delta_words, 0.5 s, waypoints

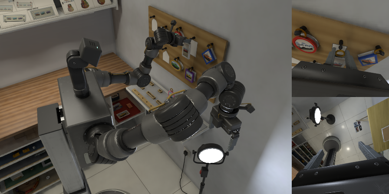R 271 691 591, 0 100 0, 37 0 -93, 110. L 231 620 1291, 78 34 52, 56 0 -83, 29. Base. Camera 1209, -2 63 77, 100 3 0

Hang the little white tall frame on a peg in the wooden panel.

R away 1 L right 22 down 1 away 15 close 29 B500500500
